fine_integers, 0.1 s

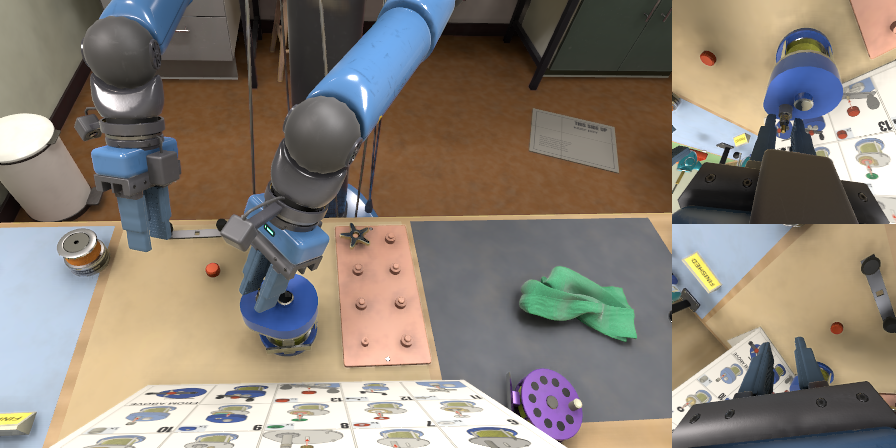R 490 -163 135, 48 5 -88, -86 23 -46, 29. L 547 -7 120, 34 -30 -89, 67 75 0, 22. Base. Camera 797 95 600, -61 -3 -79, -10 99 4
48972,-16333,13527,-16810,21032,-3739,2919,54675,-664,11959,9582,25124,-2267,2189,0,0,0

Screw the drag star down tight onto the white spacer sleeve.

49548,-13800,13483,-19263,19885,-3775,6101,54372,1073,15284,9159,25358,-2089,2189,5,3,-1
